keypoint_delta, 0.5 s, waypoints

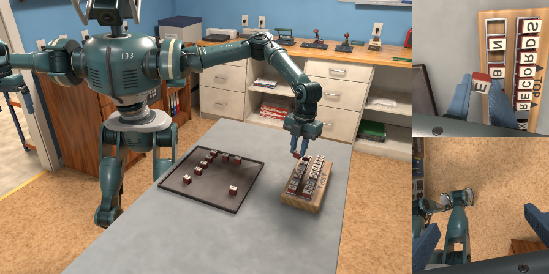R -660 413 916, 0 100 0, -100 0 9, 110. L 303 532 826, 0 100 1, 71 1 -70, 23. Base. Camera 1488, 0 50 87, 100 1 0

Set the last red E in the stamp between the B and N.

R500500500 L532506508502500513501500487 B499500500
